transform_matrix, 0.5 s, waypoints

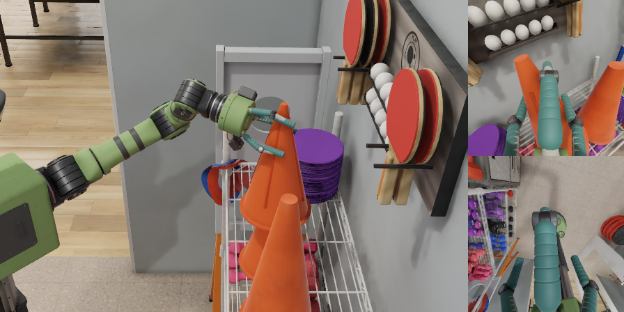R 508 -215 62, 0 0 -100, 0 -100 0, 102. L 552 481 386, 92 36 -18, 39 -89 23, 67. Camera 1144 -315 1031, -56 60 -58, 72 69 2
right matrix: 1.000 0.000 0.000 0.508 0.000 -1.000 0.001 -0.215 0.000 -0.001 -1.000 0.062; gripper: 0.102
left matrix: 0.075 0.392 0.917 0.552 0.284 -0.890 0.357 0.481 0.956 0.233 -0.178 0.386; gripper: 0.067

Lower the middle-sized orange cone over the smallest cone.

right matrix: 1.000 0.000 0.000 0.507 0.000 -1.000 0.000 -0.213 0.000 0.000 -1.000 0.063
left matrix: 0.079 0.393 0.916 0.556 0.277 -0.892 0.358 0.480 0.958 0.226 -0.179 0.259; gripper: 0.062
